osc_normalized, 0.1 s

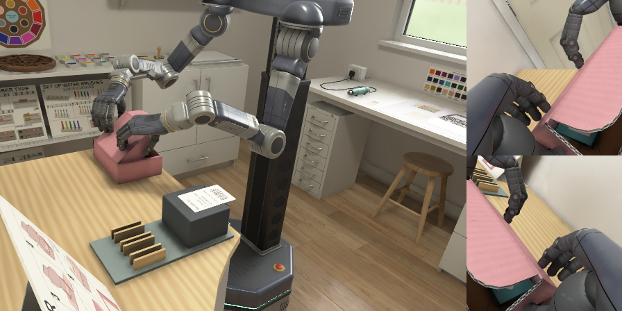R 545 -46 915, 15 34 -93, 75 57 34, 43, tips 15 18 125, 21 77 125, 4 75 125, -12 76 122, -28 77 109. L 545 101 916, 14 -35 -92, -73 59 -34, 43, tips 15 -18 125, 22 -77 126, 4 -75 126, -13 -75 122, -27 -77 109. Base. Camera 972 1014 1389, -59 -68 -43, -79 61 10

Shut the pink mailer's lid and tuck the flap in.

[0.000, 0.000, 0.000, 0.000, 0.000, 0.000, 0.43, 0.000, 0.000, 0.000, 0.000, 0.000, 0.000, 0.000, 0.000, 0.000, 0.000, 0.000, 0.000, 0.000, 0.000, 0.000, 0.000, 0.003, 0.000, 0.000, 0.000, 0.000, 0.43, 0.000, 0.000, 0.000, 0.000, 0.000, 0.000, 0.000, 0.000, 0.000, 0.000, 0.000, 0.000, 0.000, 0.000, 0.000, 0.000, 0.000, 0.000]
